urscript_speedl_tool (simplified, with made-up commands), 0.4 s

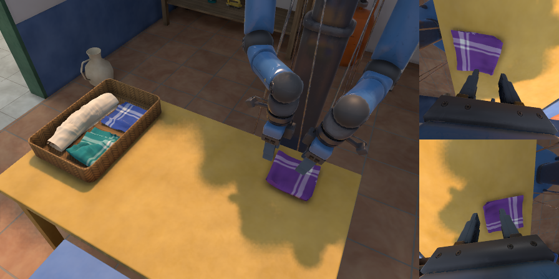R 192 677 608, 0 100 0, 48 0 88, 45. L 279 678 560, -21 97 12, -48 0 -88, 45. Base. Camera 810, 1 72 69, 100 -2 0

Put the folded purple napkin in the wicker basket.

right: speedl(in_tool([0.000, 0.000, 0.000, 0.00, 0.00, 0.00]), a=5)
right: rq_move(133)
left: speedl(in_tool([0.000, 0.000, 0.000, 0.00, 0.00, 0.00]), a=5)
left: rq_move(133)
set_base([0.000, 0.068, 0.000])
